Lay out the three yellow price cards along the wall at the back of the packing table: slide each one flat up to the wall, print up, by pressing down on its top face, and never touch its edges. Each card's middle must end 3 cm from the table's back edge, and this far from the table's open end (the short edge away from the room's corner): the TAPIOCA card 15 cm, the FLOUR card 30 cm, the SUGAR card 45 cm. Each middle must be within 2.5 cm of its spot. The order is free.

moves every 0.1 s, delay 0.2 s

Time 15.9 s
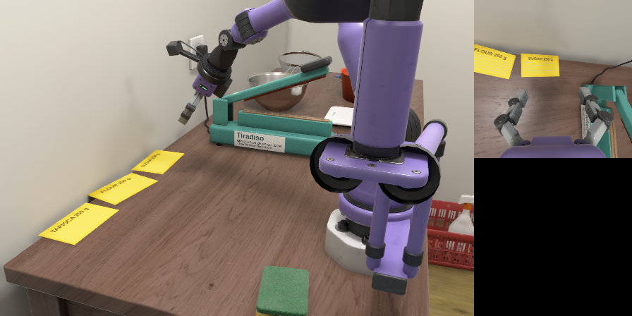C523 R477573497455579542528468590081

hold
hold
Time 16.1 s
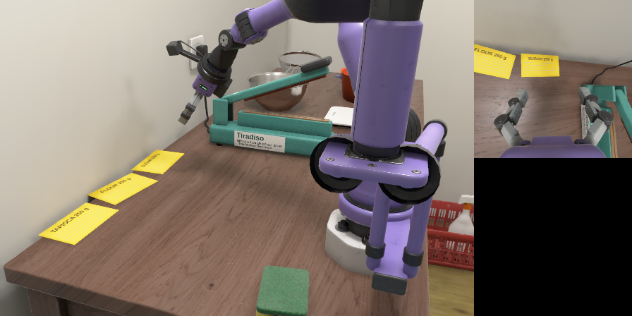C523 R477573497455579542528468590081

done
